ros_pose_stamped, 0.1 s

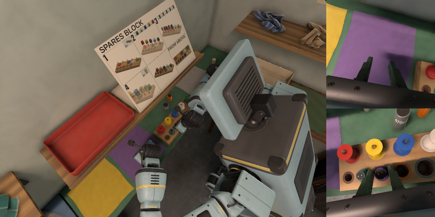R 478 59 52, 50 -1 -87, -1 -100 1, 34. L 547 306 83, 50 -5 -86, -8 -100 1, 38. Base. Camera 235 456 969, 35 -41 -84, -82 -57 -6
right_pose: {position: {x: 0.4777, y: 0.0591, z: 0.0521}, orientation: {x: 0.967, y: -0.003, z: 0.256, w: 0.006}}
right_gripper: {position: 0.0345}
left_pose: {position: {x: 0.5466, y: 0.3060, z: 0.0834}, orientation: {x: 0.964, y: -0.038, z: 0.261, w: 0.017}}
left_gripper: {position: 0.0382}
base: {forward: 0.0000, left: 0.0000, turn_left: 0.000}

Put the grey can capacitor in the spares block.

right_pose: {position: {x: 0.4778, y: 0.0591, z: 0.0571}, orientation: {x: 0.967, y: -0.003, z: 0.256, w: 0.006}}
